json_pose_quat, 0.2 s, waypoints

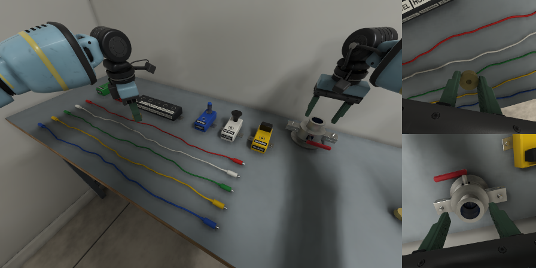R 657 -367 115, 0 0 -100, 44 90 0, 66. L 629 242 114, 1 -1 -100, -86 -51 0, 29. Base. Camera 219 5 423, 73 4 -69, 6 -100 0
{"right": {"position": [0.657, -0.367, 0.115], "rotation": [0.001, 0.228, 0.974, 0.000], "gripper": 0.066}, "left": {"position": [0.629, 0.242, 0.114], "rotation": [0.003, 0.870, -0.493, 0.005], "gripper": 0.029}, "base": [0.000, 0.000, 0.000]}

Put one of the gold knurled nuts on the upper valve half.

{"right": {"position": [0.640, -0.366, 0.158], "rotation": [-0.002, 0.233, 0.972, 0.000]}, "left": {"position": [0.628, 0.242, 0.114], "rotation": [0.004, 0.868, -0.496, 0.004], "gripper": 0.018}, "base": [0.000, -0.001, 0.000]}
